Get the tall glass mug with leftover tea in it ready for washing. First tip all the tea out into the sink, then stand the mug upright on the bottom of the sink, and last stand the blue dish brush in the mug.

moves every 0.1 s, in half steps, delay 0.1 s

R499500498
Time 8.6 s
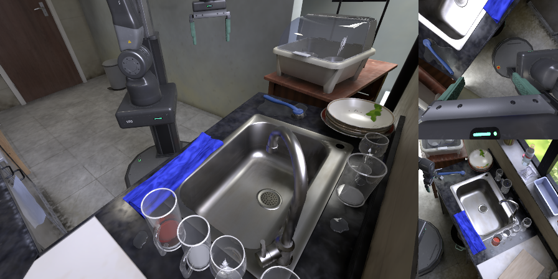C538 R496552464500600500400500492110e412461484

R496502489
R492504475497498499500
R486508448495496498500
R478514418493494498500
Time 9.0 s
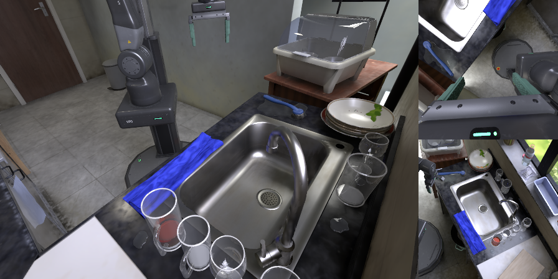C538 R495553461500600499400500491110e412461484

R475518398490494497500
R472520391488494498500
R470520387488492498500
R470520387488492496500
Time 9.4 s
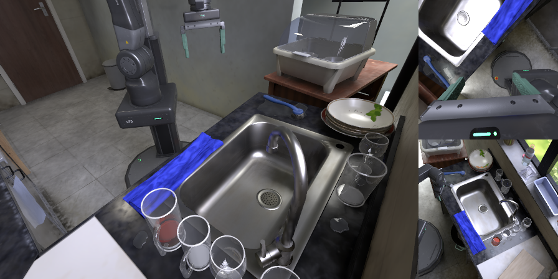C538 R490557439502600493401501486110e414461484

R472520386488492496500
R472518386487494499500
R472520386487494499500
R470520387486492497500
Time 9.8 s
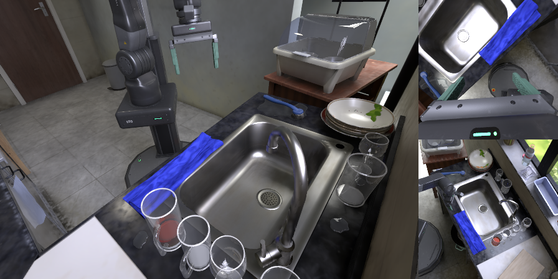C538 R484561415505599485402502481110e420461481

R470520387488492496500
R472518386488492498500
R472518386488494498500
R473520388486494497500
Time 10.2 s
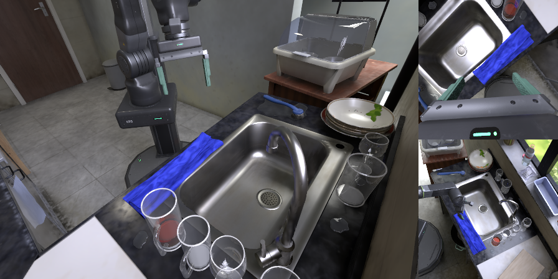C538 R478566391508597478403502475110e427463472

R473520388486492497500
R472518386488492498500
R472518386488494498500
R471520389488494496500
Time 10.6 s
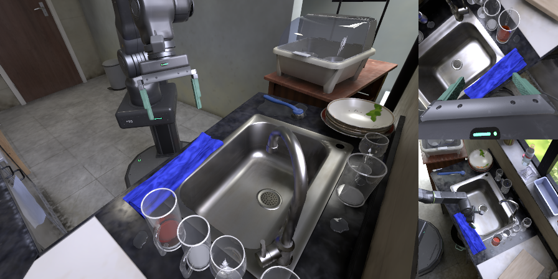C538 R472570367511595471405502470110e433466459

R471520389488492496500
R473520388488492496500
R478526397488494498500
R483538408489494500482
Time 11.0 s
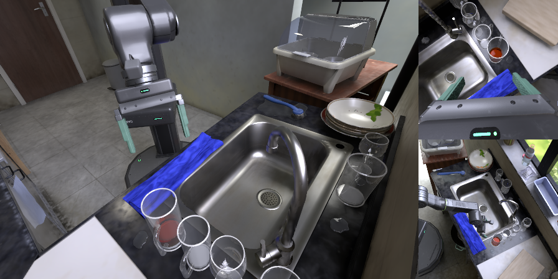C538 R466575343515592464407501464110e436472443

R488544427491496499500
R493546445495498498500
R499540466
R500530483497500499500
